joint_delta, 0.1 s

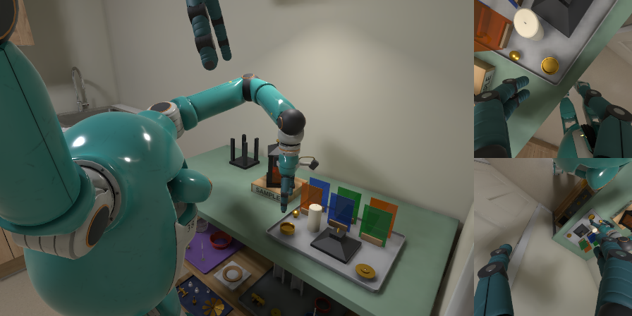R joints -6 146 82 87 -38 116 152, 237 -178 550, 25 0 -97, 0 100 0, 126, tips 0 -75 146, 12 74 147, -12 74 147. L joints 105 60 -87 114 -78 79 -29, 406 132 137, 0 1 -100, -22 -98 0, 78, tips 0 50 146, 12 -45 147, -12 -45 147. Torso joints 477. Base. Camera 278 -582 561, -2 92 -38, 100 2 0

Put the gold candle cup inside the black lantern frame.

R501500500500500501500500 L466483478484459470472496t500497500i500501500m500501500 B500500500
